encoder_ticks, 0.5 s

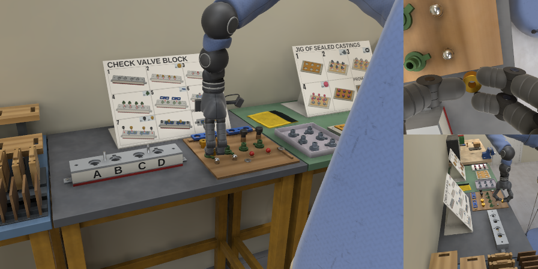R joints 118 31 -119 128 -65 10 41, 585 -110 69, 0 0 -100, -79 61 0, 8, tips 0 -17 158, 15 15 160, -15 12 159. Torso joints 640. Camera -52 579 520, 65 -65 -39, -71 -70 0
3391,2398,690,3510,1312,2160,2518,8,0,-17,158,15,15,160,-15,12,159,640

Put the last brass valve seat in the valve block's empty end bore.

3376,2314,693,3347,1315,2216,2359,0,0,-15,157,15,11,158,-15,12,159,639
